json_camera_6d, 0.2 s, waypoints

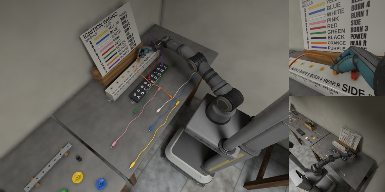R -38 -270 1220, -53 83 17, -80 -56 22, 0, tips 15 32 104, 14 46 106, 5 37 56. Base. Camera 1873, 1 -52 -85
{"arm": {"position": [-0.038, -0.270, 1.220], "rotation": [-0.276, 0.016, -0.961, -0.801, -0.557, 0.221], "gripper": 0.000, "thumb": [0.015, 0.032, 0.104], "index": [0.014, 0.046, 0.106], "middle": [0.005, 0.037, 0.056]}, "base": [0.000, 0.000, 0.000]}

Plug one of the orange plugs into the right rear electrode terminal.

{"arm": {"position": [-0.038, -0.262, 1.233], "rotation": [-0.283, 0.016, -0.959, -0.801, -0.554, 0.227], "gripper": 0.000, "thumb": [0.015, 0.046, 0.099], "index": [0.017, 0.030, 0.099], "middle": [0.005, 0.037, 0.055]}, "base": [0.000, 0.000, 0.000]}
